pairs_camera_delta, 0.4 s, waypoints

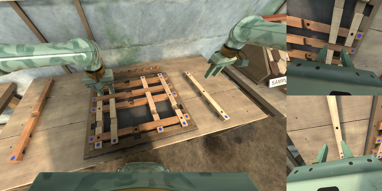R 365 -111 513, 0 58 81, -95 26 -18, 43. L -180 -16 474, 1 58 81, -98 17 -11, 43. Base. Head 0 54. Camera 454, 0 -59 -81

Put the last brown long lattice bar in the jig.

R: position x=+0 y=+0 z=+0 | L: position x=-142 y=+2 z=+5 rotation rx=-0.3 ry=+0.3 rz=+1.5 | base forward=+0 left=+0 turn_left=+0.0 | head pan=-0.1 tilt=+0.1
